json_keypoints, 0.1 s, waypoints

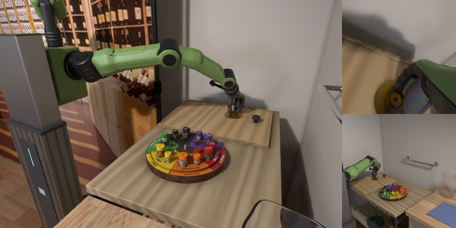R 498 -679 27, 1 -1 -100, 96 -29 1, 41, tips 15 19 124, 24 75 125, 6 75 125, -10 41 58. Base. Camera -535 -920 444, 79 47 -38, 50 -86 -2
{"arm": {"points": [497.1, -678.6, 146.5, 468.7, -670.2, 26.3, 527.0, -688.1, 26.8], "thumb": [14.5, 18.8, 124.1], "index": [24.3, 75.1, 125.3], "middle": [6.0, 74.6, 124.9], "ring": [-9.9, 41.2, 58.2]}, "base": [0.0, 0.0, 0.000]}

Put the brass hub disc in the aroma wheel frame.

{"arm": {"points": [497.4, -677.1, 160.2, 476.0, -670.9, 40.0, 520.7, -684.6, 40.4], "thumb": [17.9, 53.4, 113.0], "index": [21.9, 55.4, 120.3], "middle": [5.6, 56.8, 118.9], "ring": [-9.9, 42.2, 56.2]}, "base": [0.0, 0.0, 0.001]}
